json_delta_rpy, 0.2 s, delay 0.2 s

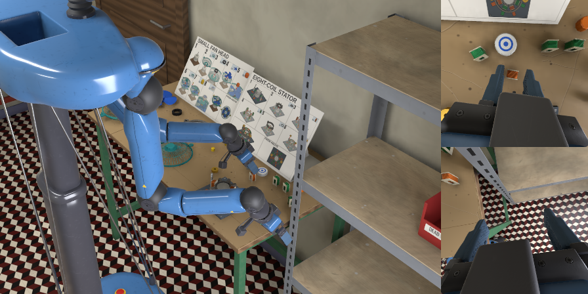R 387 -467 115, 50 0 -87, 0 -100 0, 94. L 591 -107 67, 49 -8 -87, -17 -99 0, 34. Base. Camera -591 -1430 1403, 50 65 -57, 79 -61 0

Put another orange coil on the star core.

{"left": {"position": {"x": 5.5, "y": -0.6, "z": -10.4}}}
